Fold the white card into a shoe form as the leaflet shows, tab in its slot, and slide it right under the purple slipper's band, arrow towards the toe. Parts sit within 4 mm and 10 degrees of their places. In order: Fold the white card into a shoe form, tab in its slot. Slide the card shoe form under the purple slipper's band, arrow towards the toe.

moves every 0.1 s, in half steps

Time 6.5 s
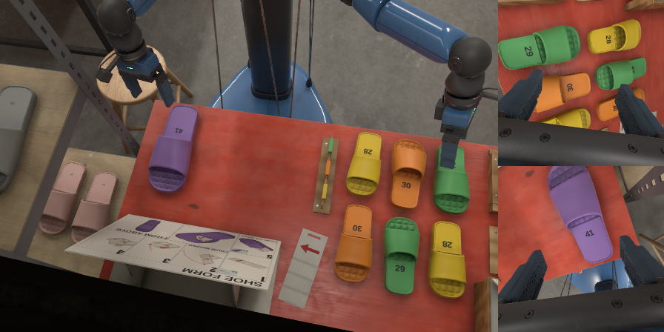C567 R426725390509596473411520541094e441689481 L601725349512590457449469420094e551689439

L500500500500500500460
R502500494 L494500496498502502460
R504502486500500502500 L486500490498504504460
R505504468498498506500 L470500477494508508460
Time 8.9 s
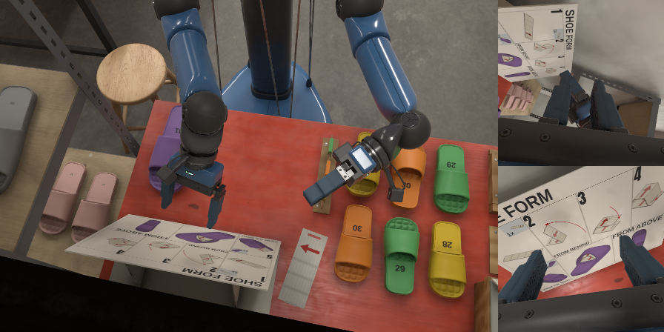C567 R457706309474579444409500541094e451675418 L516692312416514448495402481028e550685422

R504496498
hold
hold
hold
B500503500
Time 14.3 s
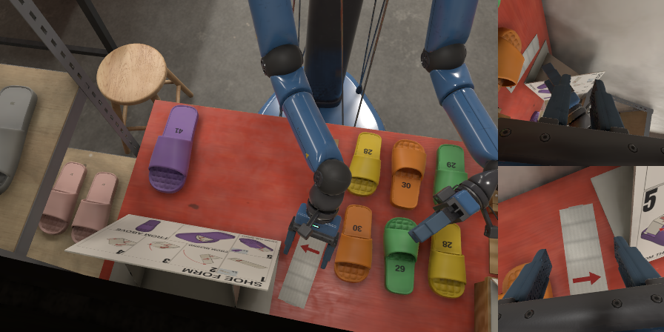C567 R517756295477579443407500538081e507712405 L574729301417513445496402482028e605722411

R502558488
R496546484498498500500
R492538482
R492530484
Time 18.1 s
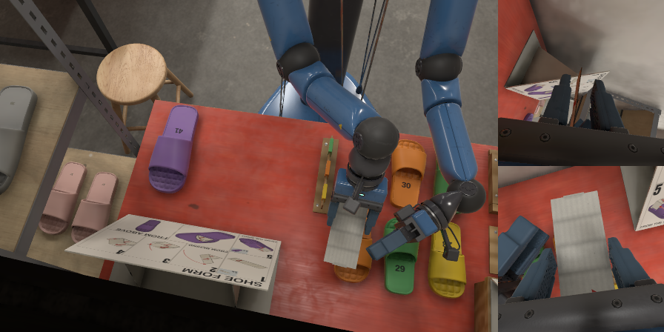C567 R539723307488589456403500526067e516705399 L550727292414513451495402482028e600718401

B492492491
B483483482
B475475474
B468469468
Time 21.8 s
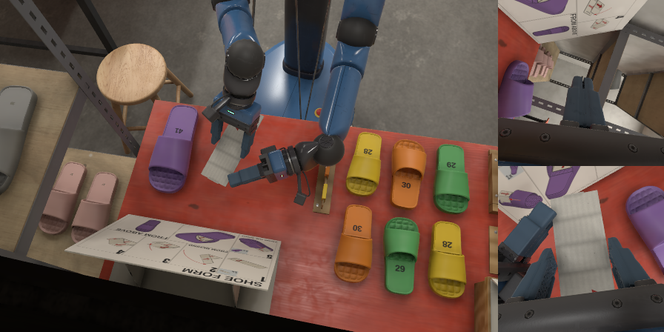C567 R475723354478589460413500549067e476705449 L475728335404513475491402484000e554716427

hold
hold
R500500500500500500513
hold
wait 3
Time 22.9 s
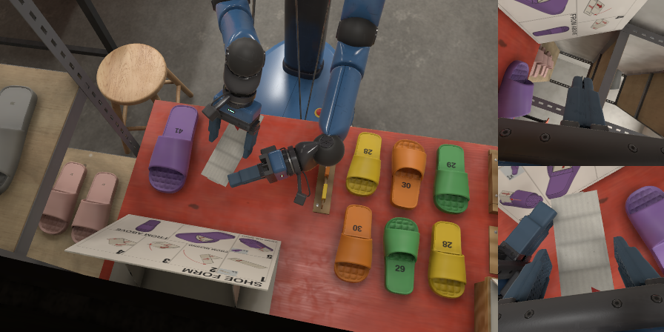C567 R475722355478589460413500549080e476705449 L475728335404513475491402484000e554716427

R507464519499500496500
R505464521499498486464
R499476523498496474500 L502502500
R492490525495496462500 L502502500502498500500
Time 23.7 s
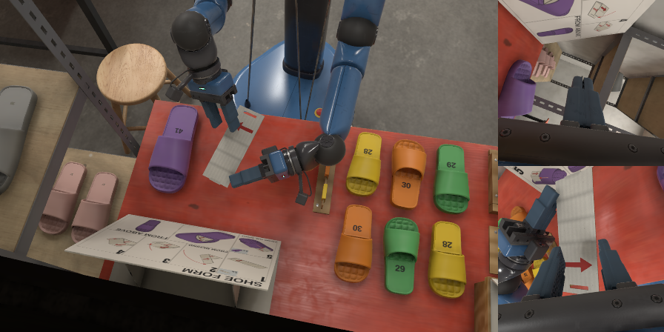C567 R473715364525586455421545542044e463711456 L476729335405516474489403480000e554716427

R493502520498496443500 L506508501507500496500
R496506515497496443484 L506508501507498496500
R498512511498496443500 L506506501507498496500
R502514508498496443500 L504508501507500496500
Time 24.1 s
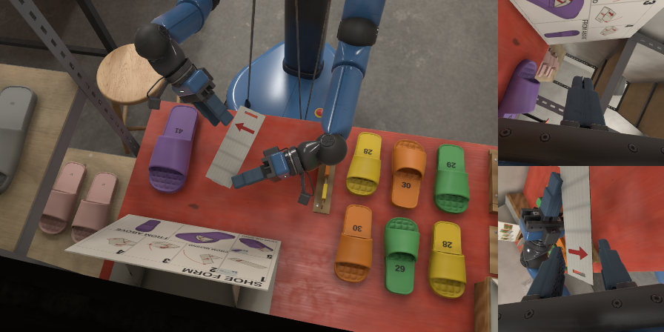C567 R472717368560566454447575539044e455715464 L477731335405520475486404475000e554716427

R504512507496498441500 L506506499507500496500
R504514507497498443500 L506508499507498496500
R504512507497500443500 L504506501505498497500
R502512510497500443500 L505506503505500497500
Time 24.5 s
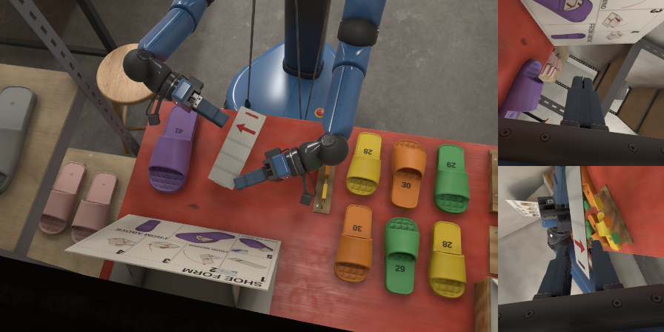C567 R473720369582532453484592536028e452718470 L478733335406524475484406470000e555716427

R500510510497500447500 L504504501
R498508507498502457500 L502502500504500499500
R499506504497502470500 L502502500
R499502502498500482500
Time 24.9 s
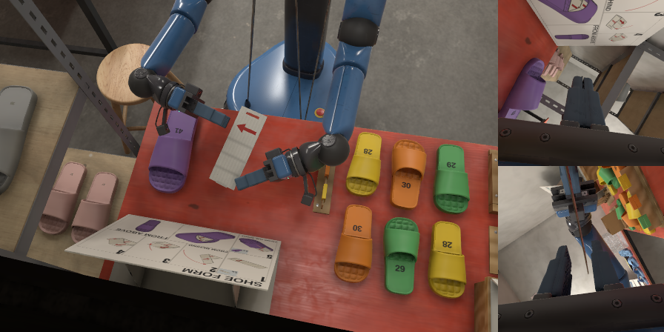C567 R473722371588503452515593533028e451719473 L479734335407526476483407467000e555716426

R500500502
hold
hold
hold
hold
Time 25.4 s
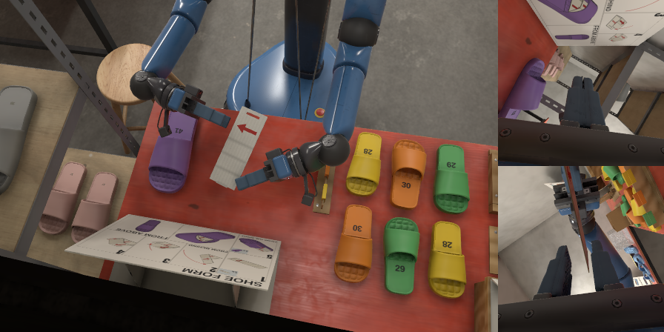C567 R473722371588500453518593533028e451719473 L479734335407526476483407467000e555716426

R508500498498500500496
R518502491
R530502487499500502500
R537500483497500503500
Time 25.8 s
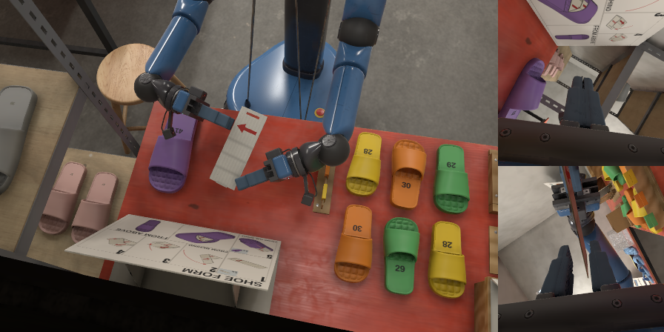C567 R476722369588500453517593532024e452719472 L479734335407526476483407467000e555716426

R533500484
R526500488
R517500492
R509500496
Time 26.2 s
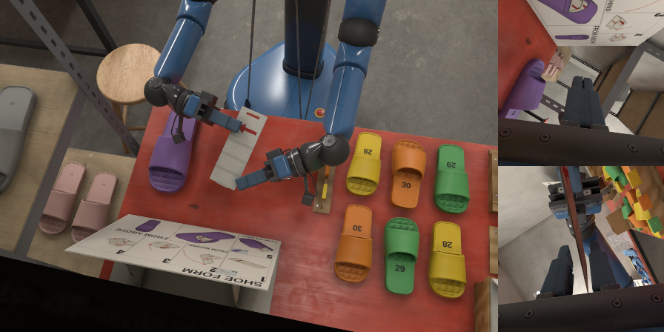C567 R482722366588500453517594531024e454718470 L479734335407526476483407467000e555716426

R503500497
hold
hold
R500500502500500500476
hold
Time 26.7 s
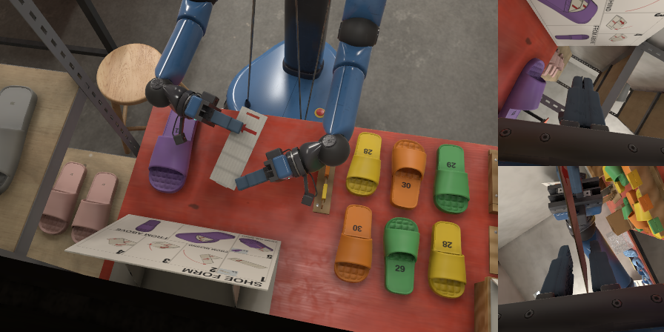C567 R483723366588500453517594531024e454718470 L479734335407526476483407467000e555716426

hold
hold
hold
hold
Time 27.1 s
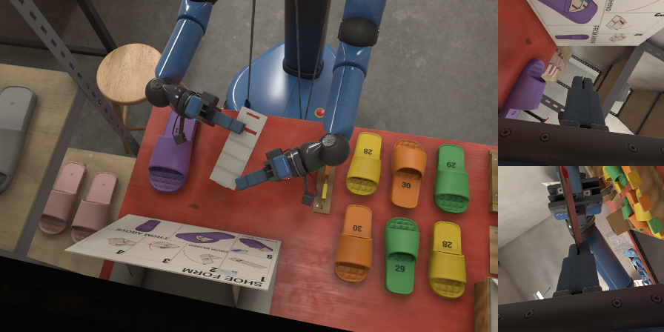C567 R483723366588500453517594531001e454718470 L479734335407526476483407467000e555716426

hold
hold
R500498500511500495500 L501502504
R500498500524500488500 L503508505
R500500500540500480500 L504514507
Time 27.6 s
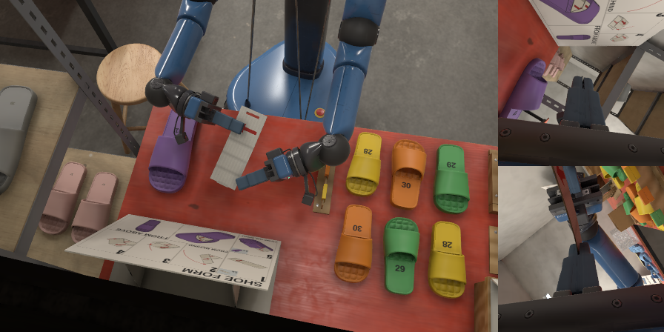C567 R483722366588500453523588542001e454718470 L479735336407526476483407467000e555716427

R500500500555500470500 L505518511
R500500500568502465500 L508520517
R500500500577500461500 L509520520
R500500500580500458500 L512516524
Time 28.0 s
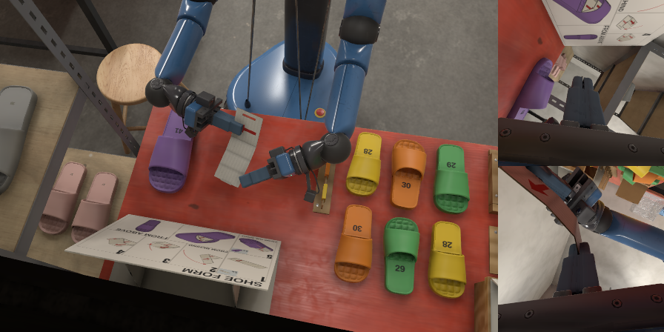C567 R483722366588500453542545579001e454718470 L481739339407526475483407467000e556718430

R500500500582500457500 L512514526
R500500500583500459500 L515510527
R500498500581500460500 L515504527
R500500500582502457500 L512500526
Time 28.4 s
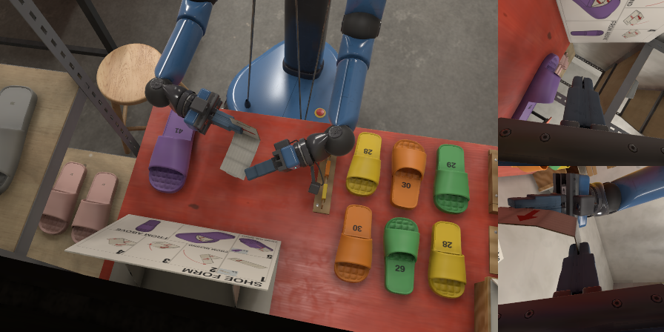C567 R483722366588500453546477586001e454718470 L484741345407526475483407467000e558720436

R500500500582502457500 L512496526
R500500500580500458500 L512490524
R500500498581500460500 L511488522
R500500498583500459500 L509486520
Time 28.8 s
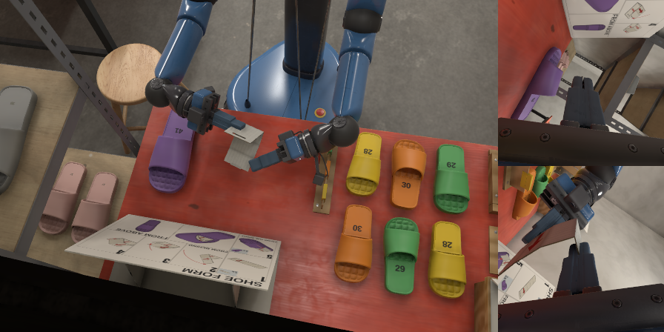C567 R483722366588500453528419552000e454718470 L487740350407526475482407467000e560722441

R500500500580500458500 L509486518
R500500500580502458500 L511488522
R500500500583502459500 L512492526
R500500500583500459500 L512490524
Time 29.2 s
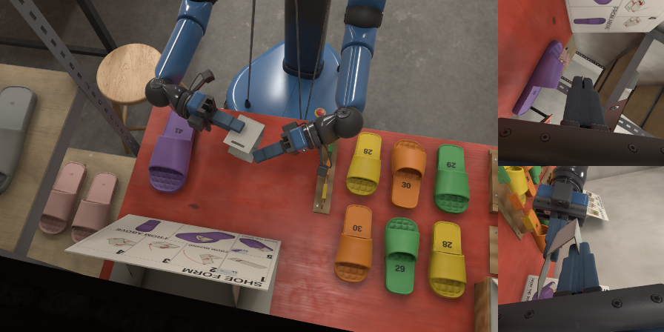C567 R483722366588500453497400493000e454718470 L489737354407526476482407467000e561724446

R500500500580500458500 L511488522500500500500
R500500500578500458500 L511488522
R500500500577500461500 L511488522
R500498500572500464500 L511488520
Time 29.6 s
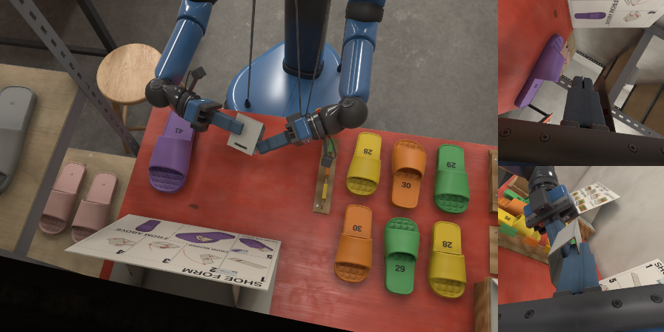C567 R483723366588500453468426440000e454718470 L492735359407526475482407467000e562725451

R500498500566500467500 L509488518
R500500500557500472500 L508488517
R500500500548502476500 L507490513
R500500500537502481500 L504492509
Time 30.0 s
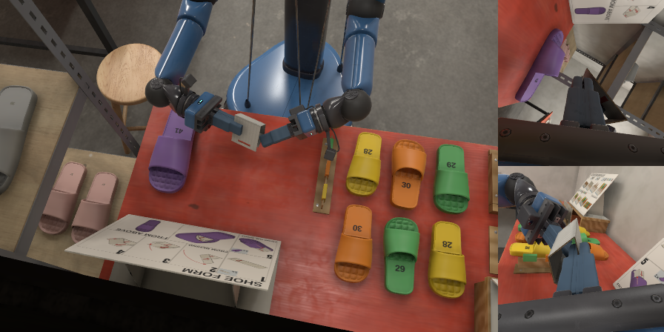C567 R483723366588500452456464418000e454718470 L494732362407526476482407467000e563726454

R500500500527500485500 L504492507
R500500500518500491500 L503494503
R500498500511500495500 L500496502
hold
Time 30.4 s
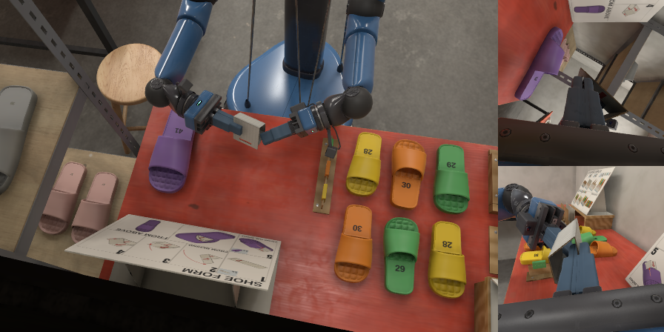C567 R483722366588500453454477414000e454718470 L494731363407526476482407467000e564726455

hold
hold
R500500502503500497500 L500496500
R500500502509500496500
R500500500509500496500 L500496498
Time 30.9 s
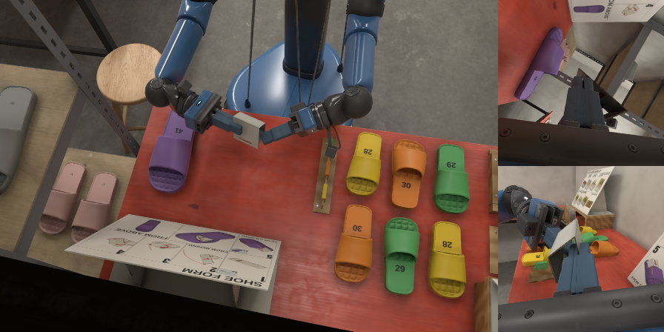C567 R483722366588500453454481414000e454718470 L494731363407526476482407467000e564726455

R500500500507500496500
R500500500505500497500 L500498498
L500498498
R500500500502500500500
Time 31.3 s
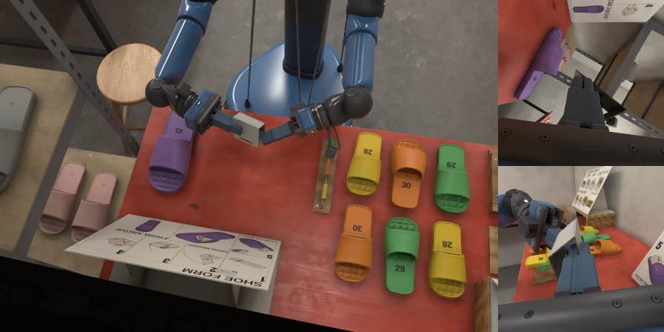C567 R483722366588500453453486413000e454718470 L494731363407526476482407467000e563726455

hold
hold
R500500502500500500512
hold
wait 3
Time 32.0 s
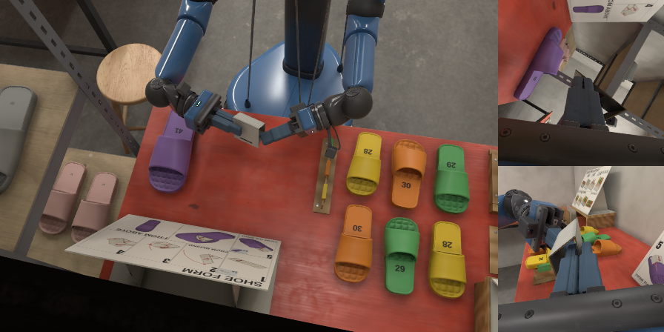C567 R483723366588500452453486413012e454718470 L494731363407526476482407467000e563726455

hold
R496498501
R491498504
R482498511
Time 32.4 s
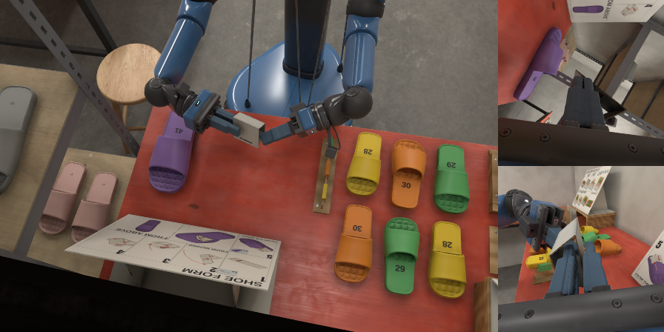C567 R482722366588500453453486413012e454718470 L494731363407526476482407467000e563726455

R471500515
R465500519501500504500 L497500503502498500500
R464502521506500507500 L493500506506496501500
R464506521514502515500 L486502510512492505500
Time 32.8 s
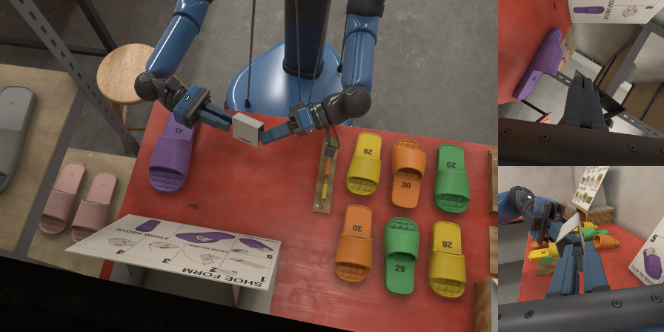C567 R475723370588503452453486413012e452719473 L493731363407527475483408465000e563726456

R464510521521504528500 L478504518518486508500
R458512521529510536540 L469506524525480510500
R449510519534518539540 L463506527531476511500
R440506517534526539540 L460508530534474512500
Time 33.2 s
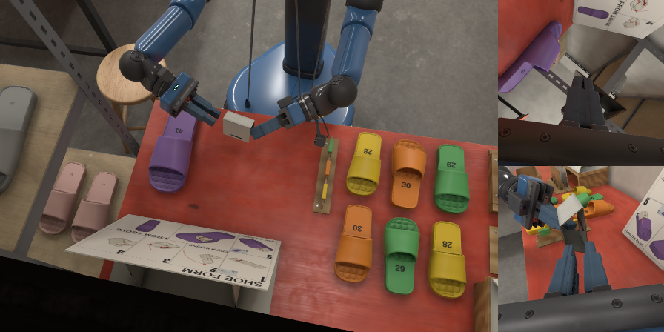C567 R465725375579535450449493414020e451720476 L487732368409526467495416447000e564727463

R430502517531532536540 L460508530534474512500
R424496518528538532540 L460508530534474512500
R419490522526542529540 L460508530534474512500
R417482524523546525530 L460510532534474512500
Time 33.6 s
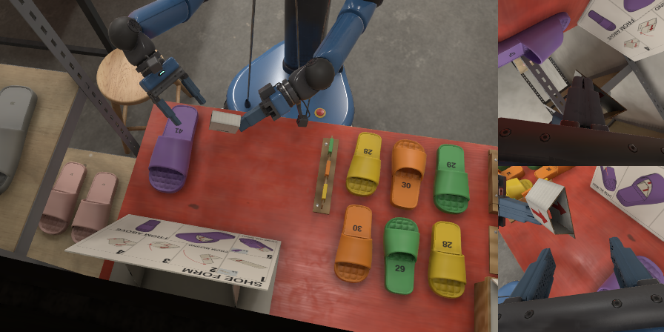C567 R448725379551563442428496431078e451721478 L478734375415529456515433428000e567727470

R420476528518548522500 L462510532534474512500
R434478524512540518500 L462510532534474512500
R455484517509528510500 L460508530534474512500
R475492508506516507500 L460510530534474514500
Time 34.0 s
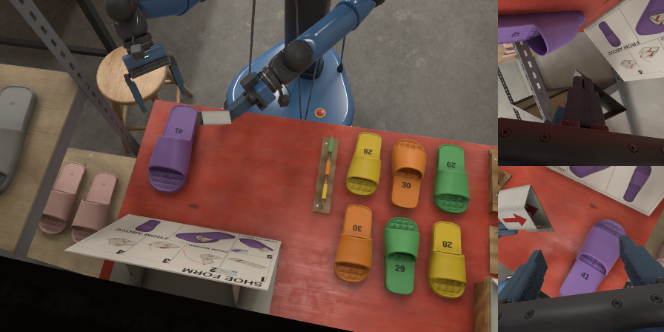C567 R434720385525575438411492455094e451721480 L469736382422534447535455418000e568727471

R490498502 L462510530534472514500
L462510530534472512500
L462510530534474512500
L462510532536474514500
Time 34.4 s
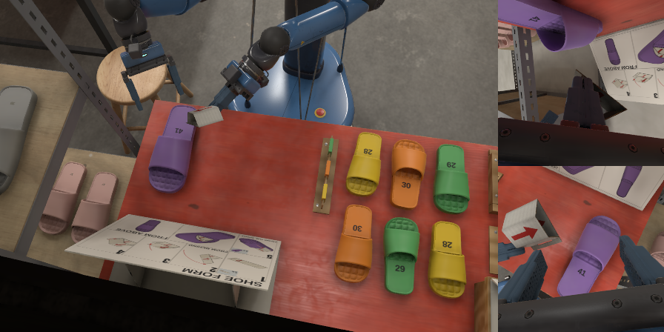C567 R433720385522576438410491457094e451721479 L460739389430541442556480419000e566727469

L460510532536474514500
L461512534534474512500
L461512534534474512500
L461512534536474512500
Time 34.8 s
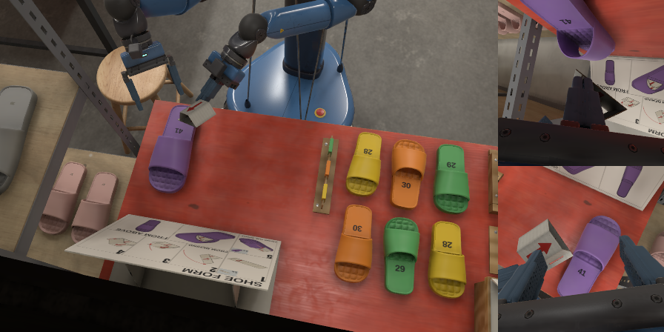C567 R433720385522576438410491457094e451721479 L452741396438550440572506430000e559726465

L461510534536474512500
L461510534534474512500
L461512534534474512500
L459512535534474512500
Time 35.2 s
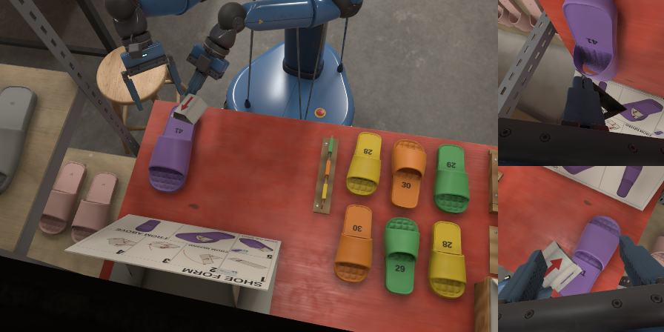C567 R433720385522576438410491457094e451721479 L443744404445561443582529451000e550725463

L459510535534474512500
L463510534532476513500
L466508531530480511500
L473506525523484509500
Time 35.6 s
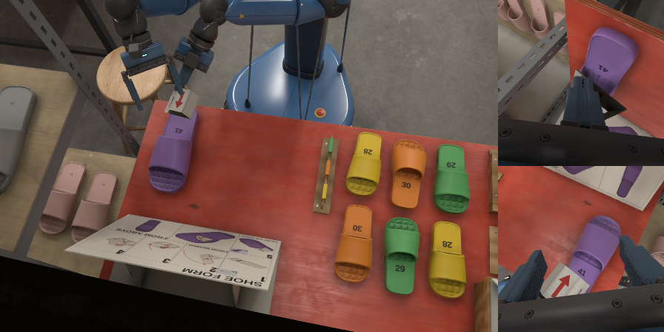C567 R433720385522576438410491457094e451721479 L435746411449569449586546476000e540723462

L483504516515490504500
L492502508509494502500
hold
hold
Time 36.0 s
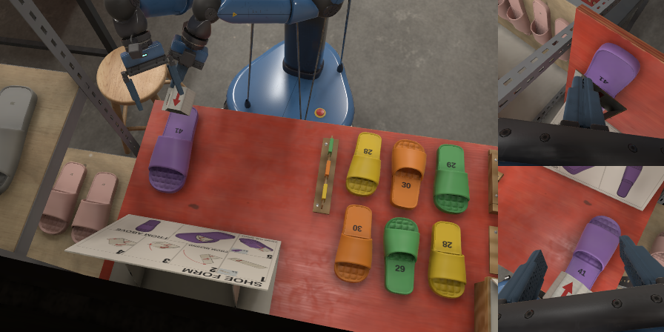C567 R433720385522576438410491457094e451721479 L432747414450572452586549484000e537722461

hold
L501512494498502500500
L499528488496504501500
L500546482492504502500
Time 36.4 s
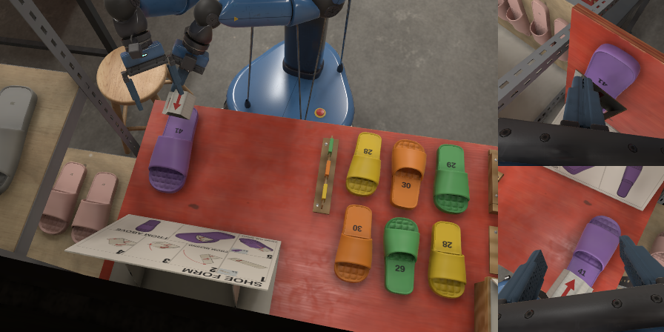C567 R433720385522576438410491457094e451721479 L432751412449570451585549482000e538722461

L499554478491506504500
L498550474493506504500
L497538472492502502500
L496524474
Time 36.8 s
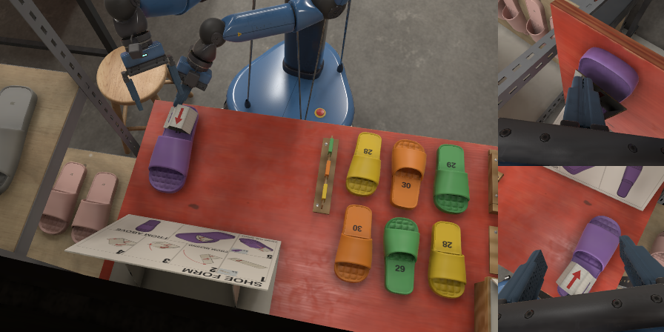C567 R433720385522576438410491457094e451721479 L432761406446567448584550477000e540722460

L497512478498500500500
L497504480
L498502482
L501502487
